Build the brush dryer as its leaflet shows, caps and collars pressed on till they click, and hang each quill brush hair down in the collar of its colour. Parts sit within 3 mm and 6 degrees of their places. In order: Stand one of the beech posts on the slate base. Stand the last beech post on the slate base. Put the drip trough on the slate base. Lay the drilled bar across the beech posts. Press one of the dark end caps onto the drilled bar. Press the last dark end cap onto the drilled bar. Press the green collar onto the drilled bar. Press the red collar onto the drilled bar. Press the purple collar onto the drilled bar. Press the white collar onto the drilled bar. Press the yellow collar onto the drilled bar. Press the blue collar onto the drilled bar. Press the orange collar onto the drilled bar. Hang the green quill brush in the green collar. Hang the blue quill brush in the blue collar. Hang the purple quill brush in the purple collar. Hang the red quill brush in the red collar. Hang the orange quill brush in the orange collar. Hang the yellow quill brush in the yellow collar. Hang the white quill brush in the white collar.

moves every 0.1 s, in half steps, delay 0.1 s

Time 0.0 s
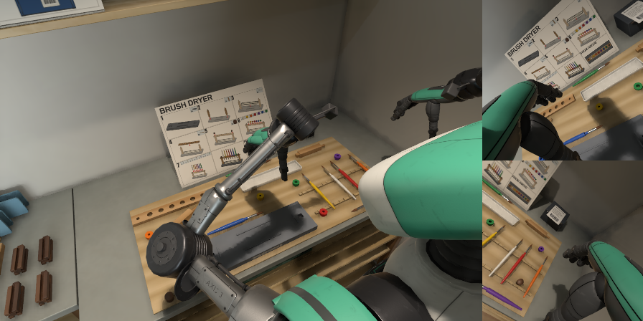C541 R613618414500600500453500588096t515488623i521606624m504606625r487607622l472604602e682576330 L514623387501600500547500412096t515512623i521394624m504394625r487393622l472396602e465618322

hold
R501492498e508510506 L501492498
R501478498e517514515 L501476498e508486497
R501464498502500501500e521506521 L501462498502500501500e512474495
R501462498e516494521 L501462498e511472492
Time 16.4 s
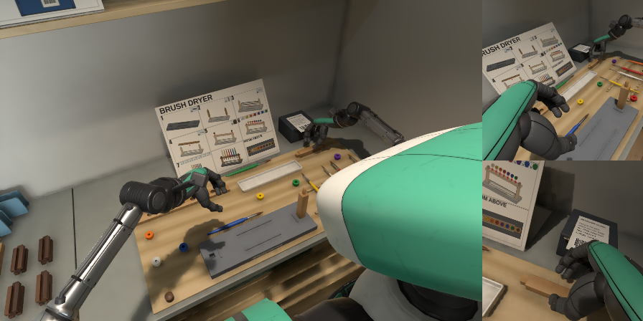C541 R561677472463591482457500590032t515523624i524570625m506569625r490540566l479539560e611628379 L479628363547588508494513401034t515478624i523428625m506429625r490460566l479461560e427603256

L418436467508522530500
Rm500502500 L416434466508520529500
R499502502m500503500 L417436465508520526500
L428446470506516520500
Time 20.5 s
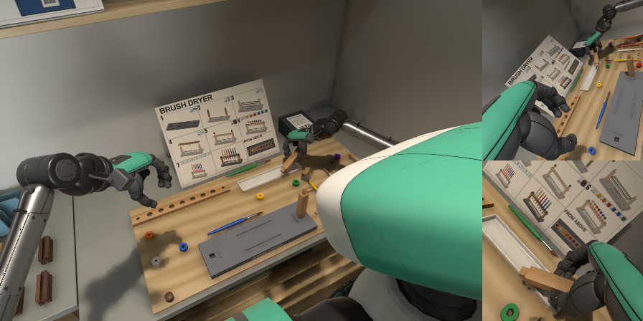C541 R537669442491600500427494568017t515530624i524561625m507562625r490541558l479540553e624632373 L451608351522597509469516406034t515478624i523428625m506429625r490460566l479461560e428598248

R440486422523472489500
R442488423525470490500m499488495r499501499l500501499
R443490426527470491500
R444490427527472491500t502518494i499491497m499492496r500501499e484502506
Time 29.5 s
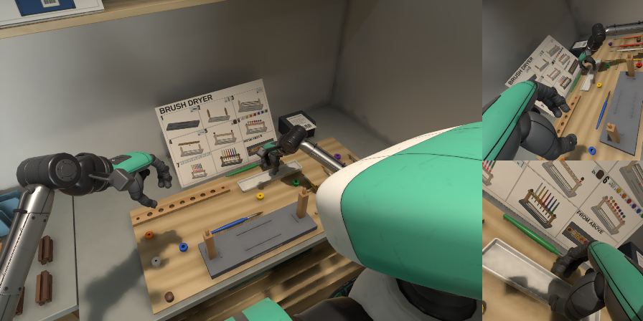C541 R518677439501600499457501590034t515523624i524571625m507571625r490540566l479539559e594649367 L451608351522597509469516406034t515478624i523428625m506429625r490460566l479461560e428598248

hold
hold
R500514500502500501500t500496500i500504500m500503500
R500528500t500491500i500509500m500509500
R500534500t500487500i500513500m500512500
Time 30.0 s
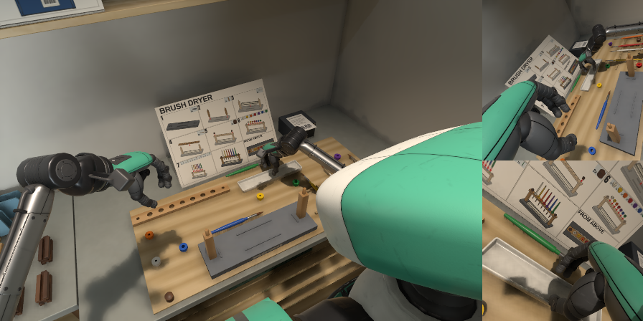C541 R518678439500600500457500590035t515522624i524572625m507572625r490540566l479539559e594649367 L451608351522597509469516406034t515478624i523428625m506429625r490460566l479461560e428598248

R500528500
R501516498
R501506498
hold
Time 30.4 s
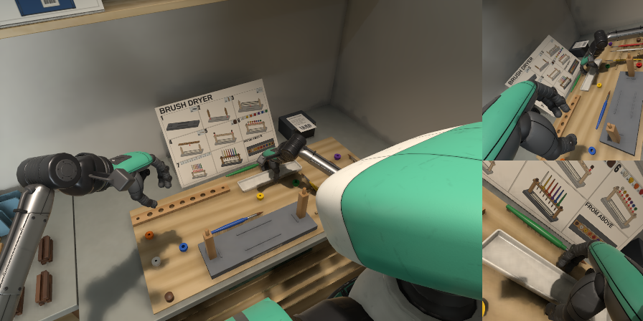C541 R518684439500600500457500590059t515510624i524584625m507583625r490540566l479539559e595651365 L451608351522597509469516406034t515478624i523428625m506429625r490460566l479461560e428598248

hold
Rt500505500i500497500m500497500
Rt500507500i500495500m500495500
Ri500495500
Rt500505500i500495500m500495500
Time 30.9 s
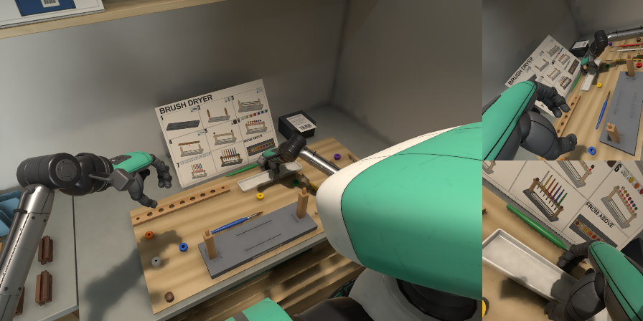C541 R518684439500600500457500590054t515513624i524582625m507581625r490540566l479539559e595651365 L451608351522597509469516406034t515478624i523428625m506429625r490460566l479461560e428598248

Rt500499500i500495500m500495500
Ri500495500m500495500
Rt501504500i500499500m500498500
Rt501517498i499496500m499496499r500500498l500500498
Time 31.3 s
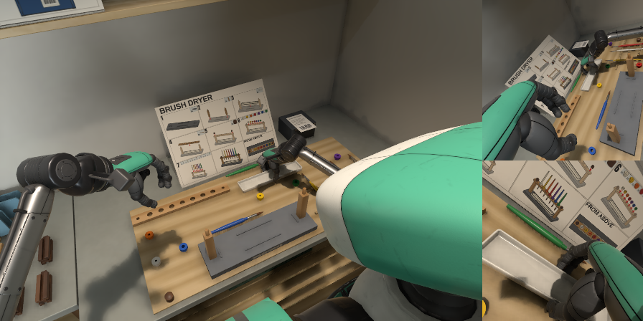C541 R518684439500600500457500590048t515513624i524576625m507576625r490540566l479539559e595651365 L451608351522597509469516406034t515478624i523428625m506429625r490460566l479461560e428598248

Rt502527495i499492498m499492497r500500497
Rt502527494i499489498m499489496l501500497
R500496500t502526494i499486497m500486496r500500497
R500480500i499486498r500500497l501501498
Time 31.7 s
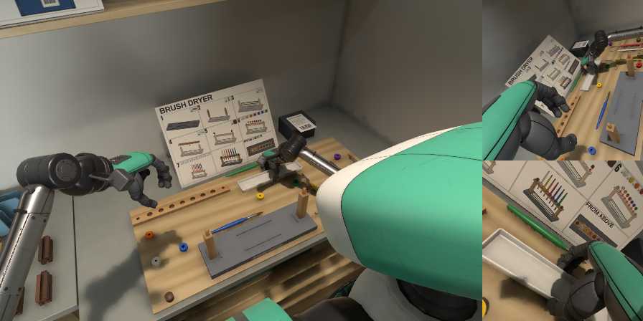C541 R518684439500600500457500590045t515517624i524577625m506577625r490540563l479539557e595651365 L451608351522597509469516406034t515478624i523428625m506429625r490460566l479461560e428598248

R499462497r500500497l500500498
R491448482r500500497l500500498
R481446462
R466458433r500501497l500501498
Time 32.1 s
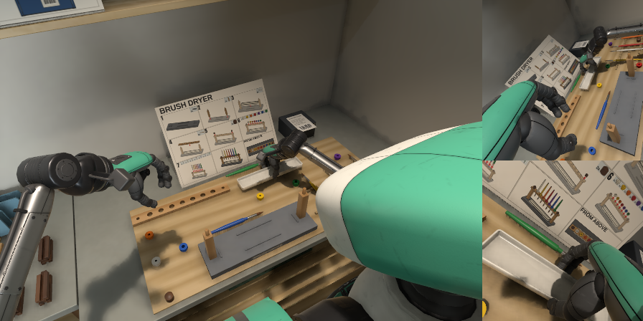C541 R517678437500600500457500590045t515517624i524576625m507576625r490540560l479540554e594650366 L451608351522597509469516406034t515478624i523428625m506429625r490460566l479461560e428598248

R455474409
R448488397
R447494394r499501499l500501498
R447500393
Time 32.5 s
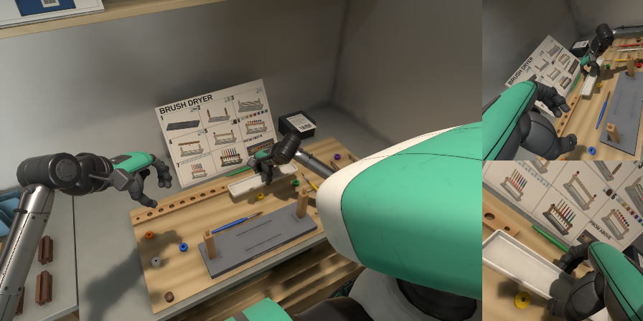C541 R509672421500600501457499590045t515517624i524576625m507576625r491541557l479540552e592653363 L451608351522597509469516406034t515478624i523428625m506429625r490460566l479461560e428598248

R452502392e482508487
R460504390r500501499e490504493
R471504390e496500500
R494508393e508508493
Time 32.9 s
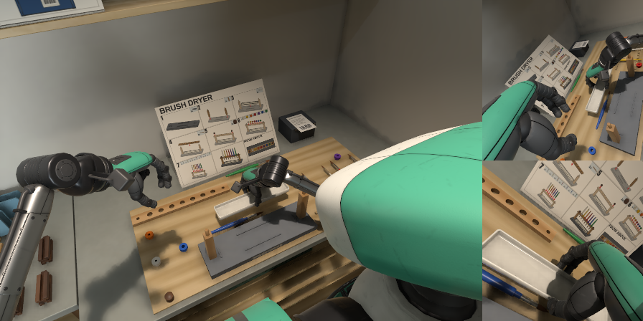C541 R499672399500600501457499590045t515517624i524576625m507576625r490542557l478541551e588655359 L451608351522597509469516406034t515478624i523428625m506429625r490460566l479461560e428598248

R519510400
R533512414
R533510432
R520506463
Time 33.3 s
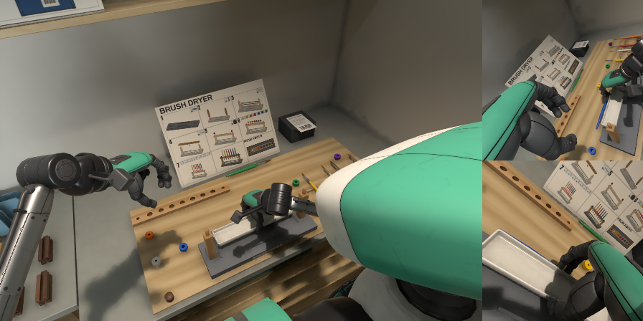C541 R501674378500600501457499590045t515517624i524576625m507576625r490542556l478541551e591659356 L451608351522597509469516406034t515478624i523428625m506429625r490460566l479461560e428598248

R507504486
R500500500
hold
hold
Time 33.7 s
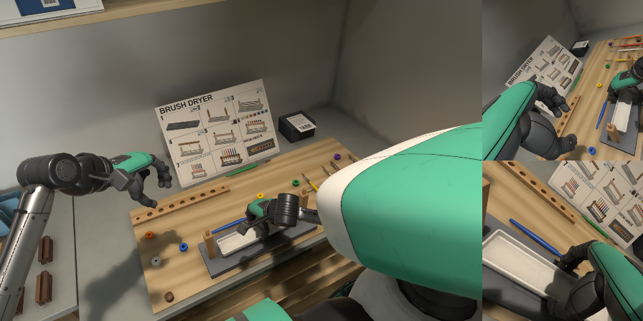C541 R504675373500600501457499590045t515517624i524576625m507576625r490542556l478541551e593660354 L451608351522597509469516406034t515478624i523428625m506429625r490460566l479461560e428598248

R502498501502500501500
R503500504505500504500
R501504503
R502508501
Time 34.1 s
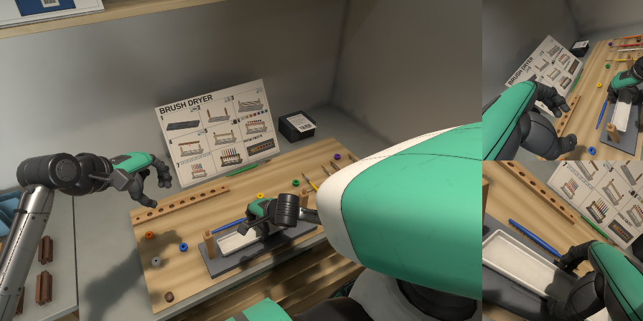C541 R504675374499600502457498590045t515517624i524576625m507576625r490542556l478541551e594660354 L451608351522597509469516406034t515478624i523428625m506429625r490460566l479461560e428598248

R500510500
R500510500
R499506497
R500502496498500499500
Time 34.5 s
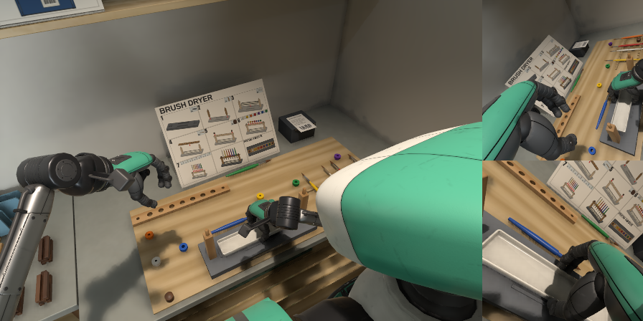C541 R504677374498600502457497590045t515517624i524576625m507576625r490542556l478541551e595661353 L451608351522597509469516406034t515478624i523428625m506429625r490460566l479461560e428598248

R499500497496500500500
R499502502492500498500
R501502503492500498500
R501502503
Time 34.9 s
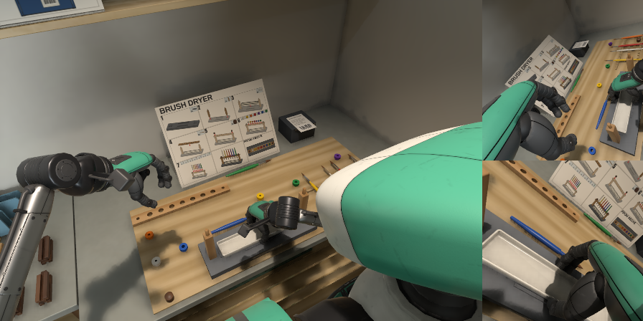C541 R504678374499600499457500590045t515517624i524576625m507576625r490542556l478541551e595661353 L451608351522597509469516406034t515478624i523428625m506429625r490460566l479461560e428598248

hold
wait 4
R501500498
hold
hold
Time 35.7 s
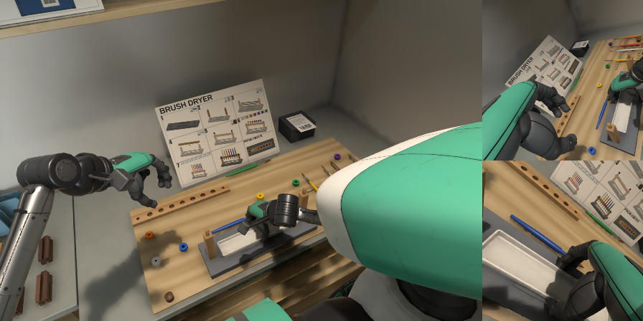C541 R504679374499600498457502590045t515517624i524576625m507576625r490542556l478541551e595661353 L451608351522597509469516406034t515478624i523428625m506429625r490460566l479461560e428598248

hold
Rt500514498i499493499m500494499 L483522516499494502500t500506500i500494500m500494500
Rt500499500i500499500m500499500 L466548534498488504500
Ri500501500m500501500 L452568548496482505500
R500498500t500498500i500501500m500501500 L448574553497478507500e496508522
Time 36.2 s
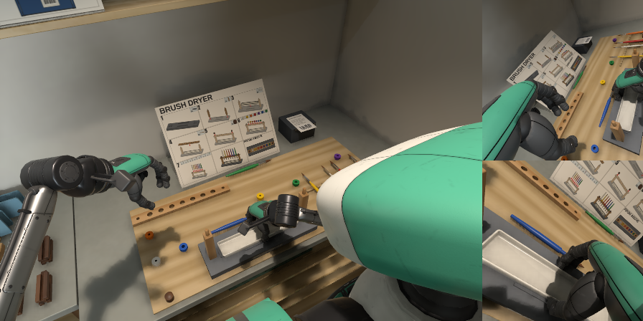C541 R504679374499600498457502590046t515516624i524577625m507577625r490542556l478541551e595661353 L448612354520597510472515405042t515481624i523424625m506424625r490460566l479461560e428599249

R500486500t500499500i500502500m500502500 L446576556497474507500e496506527
R499472502t500498500i500503500m500503500 L446576556497472507500
R495458511t500494500i500507500m500507500r500500503l500500502 L446578556496472509500
R487454527t500495500i500505500m500505500r500499504l500499503 L444580557496470509500
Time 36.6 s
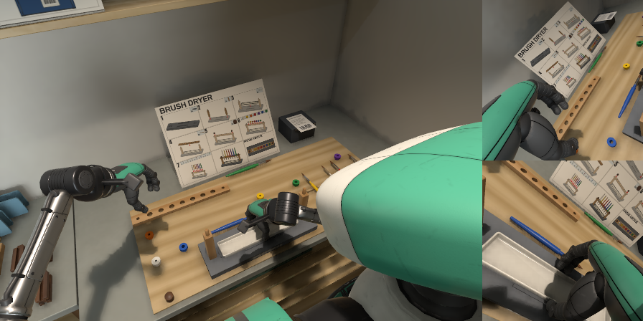C541 R504676374499600498457502590051t515514624i524579625m507579625r490542556l478541551e594661354 L437628365515598509488511401045t515483624i523422625m506423625r490460566l479461560e427601255

R472462553r500497504l501498506e466472530 L444580557496468509500
R458476578r500499505l500499504e465458545 L444580557496468509500
R450486594e468446553 L446580556494470508500
R449494597r500501503l500500502e469438554 L446580556494470508500
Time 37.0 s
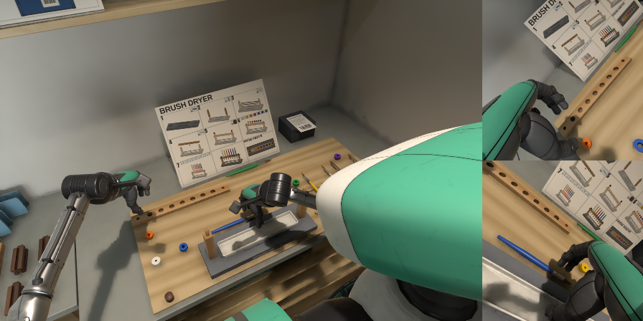C541 R498669384500600497457502590060t515509624i524584625m507584625r490540561l479540556e587655359 L425644377508599507509507401045t515483624i523422625m506423625r490460566l479461560e427605265

R450500598503502499500r500500502e465444541 L446580556495470506500
R450504598r500500502e455454525 L448582553495472506500
R449508597l500500502e447460512 L452586550495474506500
R449514597504502502500r500500501e444458506 L456588545495476506500
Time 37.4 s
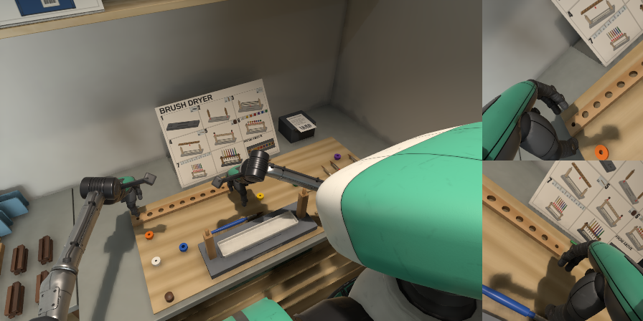C541 R488669403501600498458503590061t515509624i524584625m507584625r490541565l478540558e579644368 L414661388503600503528502404045t515483624i523422625m506423625r490460566l479461560e429610279

R451524592l501500501e442458501 L469580532496482505500
R459532580504502500500e442460496 L482566518498488504500
R474540554e460476492 L492538507
R487542527
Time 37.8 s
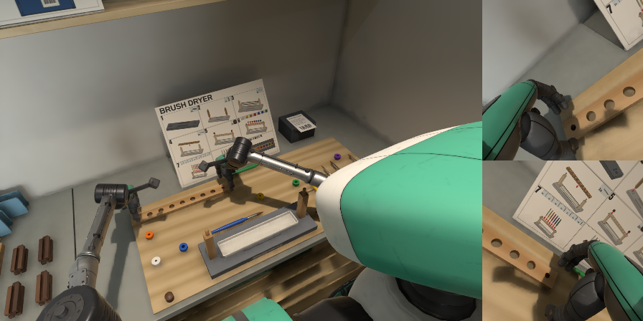C541 R478673422502600498458502591061t515509624i524584625m507584625r490541566l479540559e567635368 L408677395501600500540499408045t515483624i523422625m506423625r490460566l479461560e433615290

R496530509
R499514502
hold
R500500500502500501500
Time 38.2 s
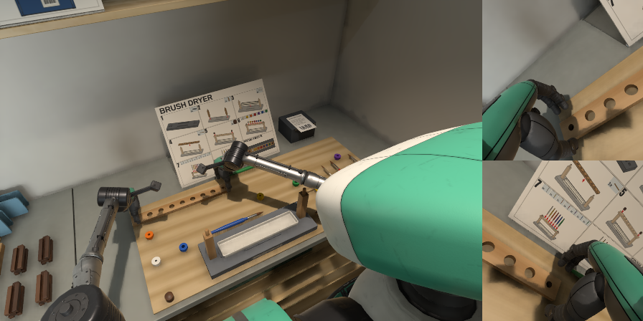C541 R476679426501600499459501591061t515509624i524584625m507584625r490541566l479540559e563634367 L407679395500600500540500409045t515483624i523422625m506423625r490460566l479461560e433616290

hold
R501500498
hold
R500502500t500503500i500497500m500497500 L501500498
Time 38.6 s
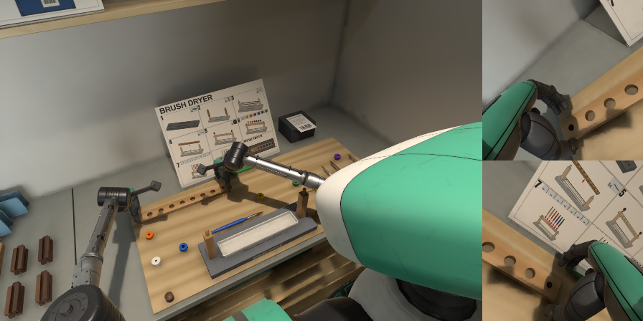C541 R476679426501600500459500591061t515509624i524584625m507584625r490541566l479540559e564634367 L407679395500600500540500409045t515483624i523422625m506423625r490460566l479461560e433616290

R502514501t500505500i500495500m500495500 L501512498
R502526501i500495500 L499526497
R501532498t500505500i500496500m500496500 L499530497
R498526499t500502500i500499500m500499500e503502499 L500526500
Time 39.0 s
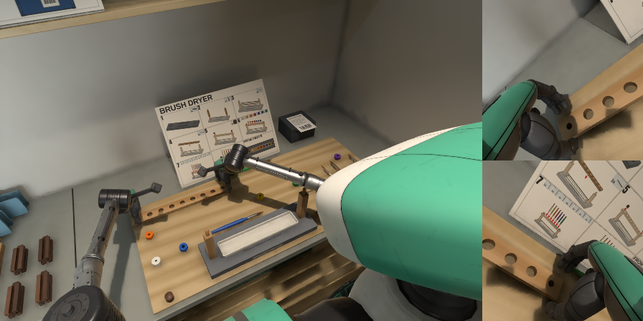C541 R477682426501600500459500591052t515513624i524580625m507580625r490541566l479540559e564635366 L407682395500600500541500409045t515483624i523422625m506423625r490460566l479461560e434617290

R501516498t501510499i499495499m499495499r500500499l500500499e504498502 L500516500
Rt500501500i500499500m500499500r500500501l500499500
R502506501500502500500t500507500i500496500m500497500r500500499l500500499
Rt500499500i500502500m500501500r500500501l500500501
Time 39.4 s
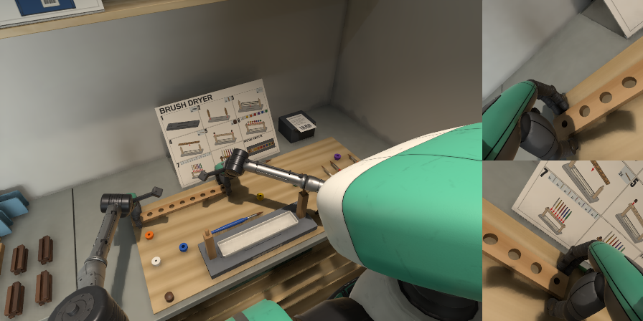C541 R477685425501600500459500591044t515517624i523576625m506576625r490541565l479539559e564635366 L407685394500600501541501409045t515483624i523422625m506423625r490460566l479461560e434618291

Ri500502500m500501500
Rt500502500i500498500m500498500 Lt500497500i500503500m500502500
R499504502t500505500i500496500m500496500 L500502500t500495500i500505500m500504500
hold
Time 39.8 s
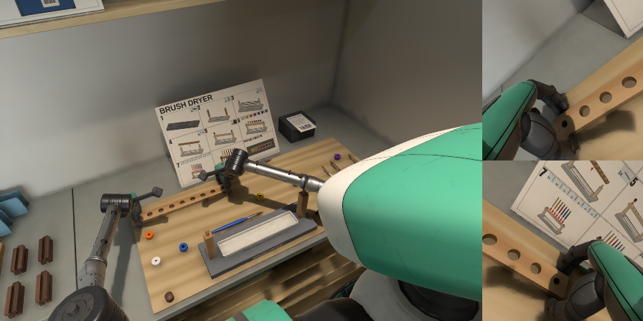C541 R476685425501600500459500591045t515517624i524576625m506576625r490541566l479539560e563635366 L407685394500600501541501409045t515483624i523422625m506423625r490460566l479461560e434618291

Ri500496500m500496500 Lt500496500i500505500m500504500
Rt500505500i500496500m500496500 Lt500496500i500505500m500504500
Ri500496500m500496500 Li500505500m500504500
R502504501t500505500i500496500m500496500 Lt500496500i500505500m500504500
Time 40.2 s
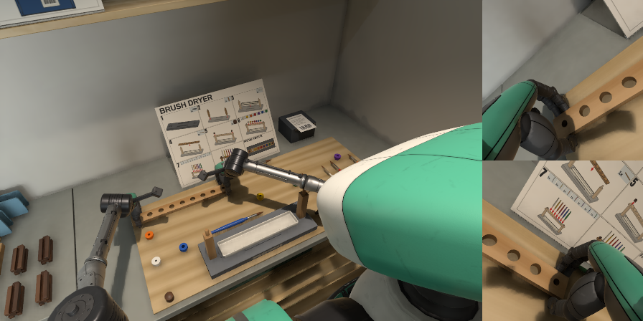C541 R476685425501600500459500591038t515519624i524571625m506571625r490541566l479539560e563634366 L407685394500600501541500409036t515479624i523428625m506428625r490460566l479461560e434618291

Rt500506500i500496501m500496501 Lt500501500i500502500m500499500
Rt500501499i500499500m500501500 Lt500494499i500503499m500502499r500500499l500500499
Rt500508498i500498499m500498499r500500499l500500499 Lt501487497i499505498m500505498r500500497l501500497
R500500500t501514497i499496498m500495498r500500497l500500497 L502498501t501481496i499508498m500508498
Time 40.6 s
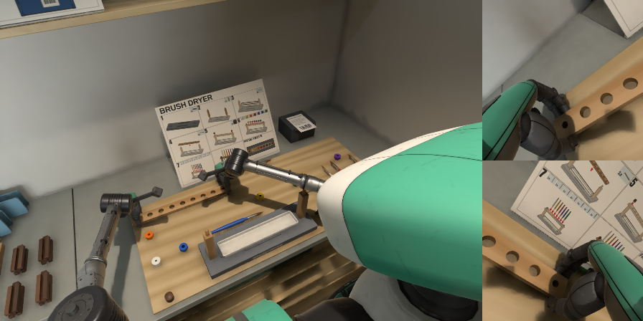C541 R476685425501600500459500591034t515520625i524568626m506568626r490541566l479539560e564635366 L407684394500600501541500409034t515479624i524430626m506430625r490460566l478461560e434618291

R500482500t501519496i499493498m500492497l501500497 L500482500r500500497l501499497
R504460497i499492498r500500497 L503458499i499508498r500500497l501499497
R516436490m499492497r500500497l501501498 L513434491t501484496i499509498r500500497
R531426482l500500498 L531424482m500508497r500500497l500500498
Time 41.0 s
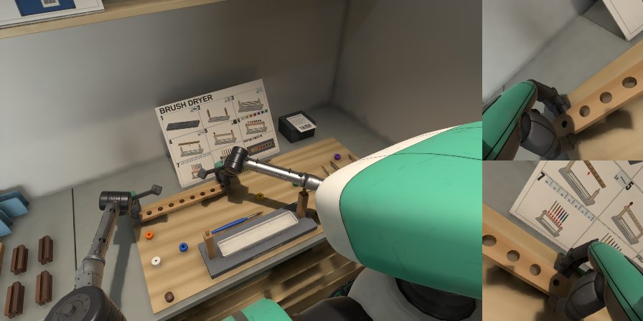C541 R476682425501600500459500591031t515522624i524568625m507568625r490540563l479539557e564634367 L407681394500600500541500409031t515476624i523430625m506430625r490460562l479460556e434617290

R550432471500498500500r500500497l500500498 L550430471r500500497l500500498e479468456
R564444464r500500497l500500498 L565442462500498500500e481470453
R573458460 L575456456r500499498l500499498
R576462457r500501497l500501498 L577460455
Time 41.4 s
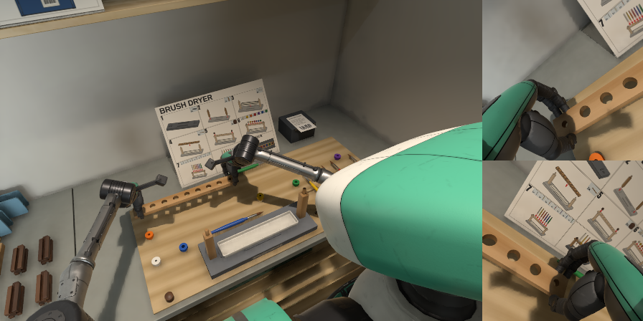C541 R485668420500600501459499591031t515522624i524568625m506568625r490540560l479540554e575637371 L416668389500600501541501409031t515477624i523431625m507431625r490460559l479460553e430611281

R579466456e575516510 L578466453
R579464456498498499500 L578464453m499508498r499499499l500499499
R579466456i499491498r499501499l500501499 L580466454
R579466456 L579466456498498499500
